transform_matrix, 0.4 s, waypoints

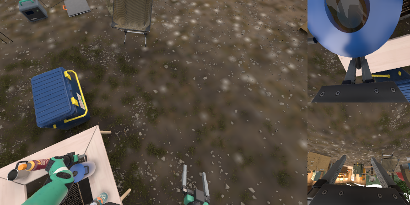R 216 -199 771, 75 0 -66, 0 100 0, 80. L 16 484 487, 8 6 -99, -58 81 0, 12. Base. Camera 252 19 1398, 34 13 -93, 35 -94 0
right matrix: -0.661 0.000 0.751 0.216 0.001 1.000 0.001 -0.199 -0.751 0.002 -0.661 0.771; gripper: 0.080
left matrix: -0.811 -0.580 0.083 0.016 -0.577 0.815 0.060 0.484 -0.102 0.001 -0.995 0.487; gripper: 0.012
base: 0.000 0.000 0.000

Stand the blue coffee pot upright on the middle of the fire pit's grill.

right matrix: -0.660 0.001 0.751 0.217 0.002 1.000 0.000 -0.199 -0.751 0.001 -0.660 0.771
left matrix: -0.851 -0.520 0.073 -0.008 -0.519 0.854 0.040 0.489 -0.083 -0.003 -0.997 0.488; gripper: 0.006
